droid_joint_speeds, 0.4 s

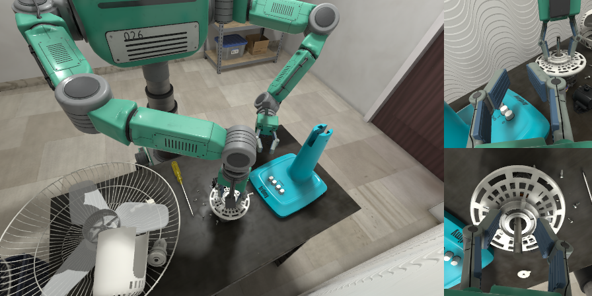R joints 81 -4 90 50 83 84 -76, 602 24 95, 0 0 -100, -76 -65 0, 43. L joints 93 49 41 119 -59 53 141, 532 190 153, 80 -59 -5, -60 -80 0, 25. Torso joints 276. Base. Camera 839 -173 649, -56 36 -75, 48 88 6

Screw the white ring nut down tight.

[0.00, -0.01, 0.01, -0.03, 0.00, 0.02, 0.46, 0.71, 0.00, 0.00, 0.00, 0.00, 0.00, 0.00, 0.00, 0.78, 0.000, 0.000, 0.000, 0.000]
